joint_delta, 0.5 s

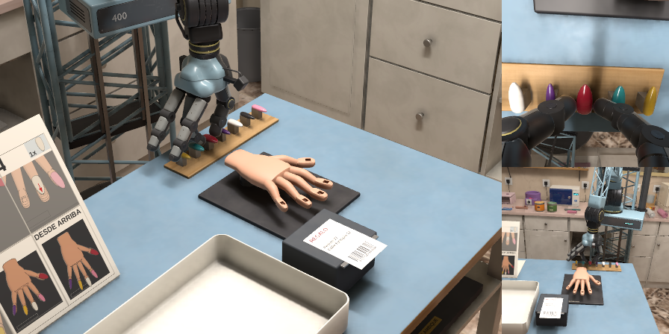R joints -5 29 -8 139 12 12 59, 484 -23 866, 1 -3 -100, 29 -96 3, 19, tips 0 -23 176, 30 125 157, 0 20 178, -30 125 157. Torso joints 525. Camera 1779 -735 1751, -71 45 -55, 54 84 -2

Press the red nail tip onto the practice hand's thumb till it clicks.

R501502502501501497500481t500505498i500497502m500493497r500497502
